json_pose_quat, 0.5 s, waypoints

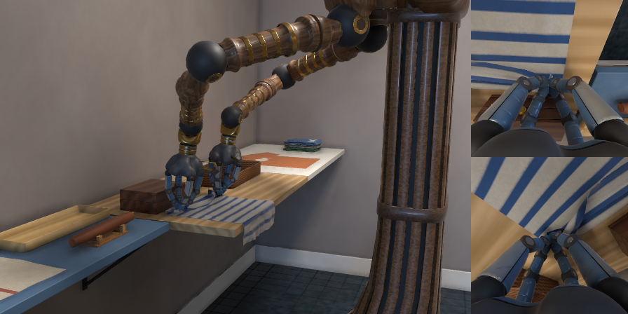R 596 -47 34, 15 1 -99, 99 -2 15, 0, tips 0 -6 179, 12 -2 181, 2 13 182, -10 2 180. L 627 236 34, 14 -1 -99, -70 71 -11, 0, tips 0 9 178, 12 -3 179, 1 -10 178, -9 -1 177. Base. Camera -209 1913 494, 35 -92 -16, -93 -36 1
{"right": {"position": [0.596, -0.047, 0.034], "rotation": [0.049, 0.711, 0.699, 0.054], "gripper": 0.000, "thumb": [0.000, -0.006, 0.179], "index": [0.012, -0.002, 0.181], "middle": [0.002, 0.013, 0.182], "ring": [-0.010, 0.002, 0.180]}, "left": {"position": [0.627, 0.236, 0.034], "rotation": [0.065, -0.382, 0.921, -0.032], "gripper": 0.000, "thumb": [0.000, 0.009, 0.178], "index": [0.012, -0.003, 0.179], "middle": [0.001, -0.010, 0.178], "ring": [-0.009, -0.001, 0.177]}, "base": [0.000, 0.000, 0.000]}

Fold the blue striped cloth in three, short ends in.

{"right": {"rotation": [0.050, 0.712, 0.699, 0.053], "gripper": 0.036, "thumb": [0.000, -0.027, 0.179], "index": [0.032, 0.000, 0.179], "middle": [0.000, 0.031, 0.179], "ring": [-0.031, 0.000, 0.178]}, "left": {"position": [0.628, 0.237, 0.034], "rotation": [0.067, -0.384, 0.920, -0.030], "gripper": 0.039, "thumb": [0.000, 0.030, 0.179], "index": [0.031, 0.000, 0.179], "middle": [0.000, -0.031, 0.179], "ring": [-0.031, 0.000, 0.179]}}
